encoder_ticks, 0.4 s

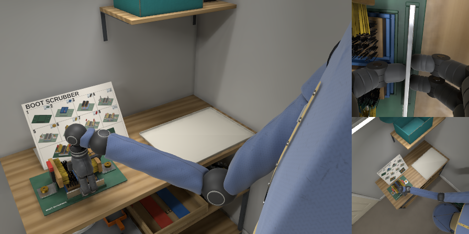R joints 28 -9 -12 76 -12 -103 -133, 861 1 37, 3 -1 -100, -93 35 -3, 1, tips 0 -15 158, 15 8 159, -15 8 160. Torso joints 927. Base. Camera 83 538 901, 48 -71 -52, -83 -56 1
2364,1949,1911,2910,1911,872,536,1,0,-15,158,15,8,159,-15,8,160,927,0,0,2048

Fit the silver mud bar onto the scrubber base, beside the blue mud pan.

2358,1960,1892,2917,1911,890,549,0,0,-8,155,15,1,155,-15,1,157,927,0,0,2048
